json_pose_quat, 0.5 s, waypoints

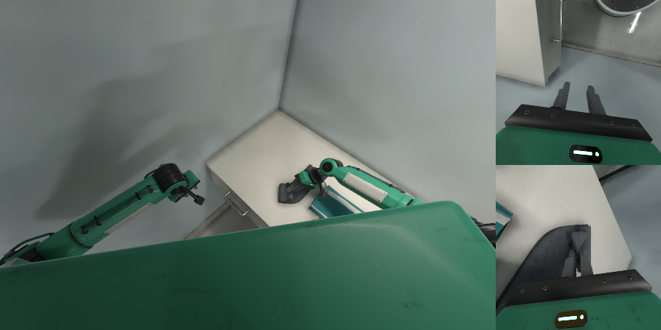R 436 -254 838, -1 64 -77, 1 77 64, 9. L 448 172 941, 26 -1 -97, -56 81 -16, 34. Base. Camera 122 -11 1610, 52 -8 -85, -14 -99 0
{"right": {"position": [0.436, -0.254, 0.838], "rotation": [0.007, -0.001, -0.940, -0.341], "gripper": 0.009}, "left": {"position": [0.448, 0.172, 0.941], "rotation": [0.121, -0.303, 0.944, -0.045], "gripper": 0.034}, "base": [0.000, 0.000, 0.000]}

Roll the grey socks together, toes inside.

{"right": {"position": [0.435, -0.272, 0.844], "rotation": [0.008, 0.003, -0.940, -0.340], "gripper": 0.046}, "left": {"position": [0.448, 0.173, 0.942], "rotation": [0.116, -0.309, 0.943, -0.046]}}
